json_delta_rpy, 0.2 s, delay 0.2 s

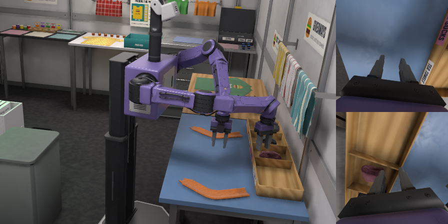R 629 -62 914, 0 -1 -100, -77 -64 0, 38. L 430 -115 911, 0 0 -100, 100 4 0, 42. Base. Camera 614 -1754 1709, -24 90 -37, 96 29 6

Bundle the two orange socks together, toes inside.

{"right": {"position": {"x": 0.0, "y": -0.6, "z": 0.1}}, "left": {"position": {"x": 0.0, "y": -0.7, "z": 0.1}}, "base": {"forward": 5.0, "left": -0.2, "turn_left": -5.8}}
